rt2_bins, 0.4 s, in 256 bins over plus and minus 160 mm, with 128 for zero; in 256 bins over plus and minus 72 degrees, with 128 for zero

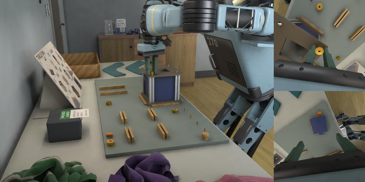R 355 -312 197, 1 0 -100, -96 29 0, 98. L 445 65 169, 0 0 -100, 92 38 0, 24. Base. Camera 705 1114 449, -17 -93 -32, -98 19 -2

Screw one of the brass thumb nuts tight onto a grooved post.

0 128 128 128 128 128 128 28 128 128 129 128 128 128 165 128 128 128
